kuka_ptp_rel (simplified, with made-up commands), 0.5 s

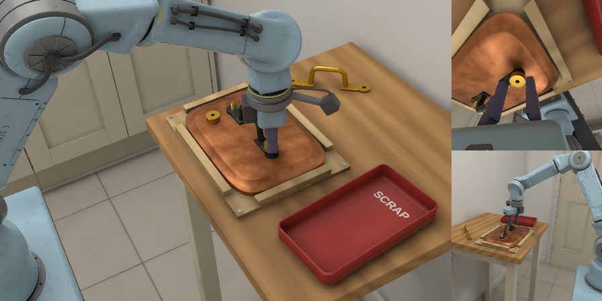R joints 40 31 40 99 -42 68 -167, 548 -106 63, 0 0 -100, -40 -91 0, 33. Torso joints 373. Camera 198 -744 709, 29 69 -67, 89 -45 -8

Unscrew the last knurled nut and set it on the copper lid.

PTP_REL {A1 -5.74, A2 -3.89, A3 -8.37, A4 1.06, A5 6.87, A6 -1.14, A7 35.66}
